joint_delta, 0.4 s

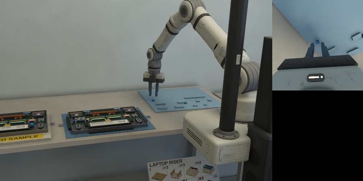R joints -15 50 87 0 43 47, 652 159 869, 1 0 -100, -53 -85 0, 24. Torso joints 537. Base. Camera -994 756 1430, 91 -28 -30, -28 -96 1

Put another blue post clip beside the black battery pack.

R499516500500484501500 B500500500
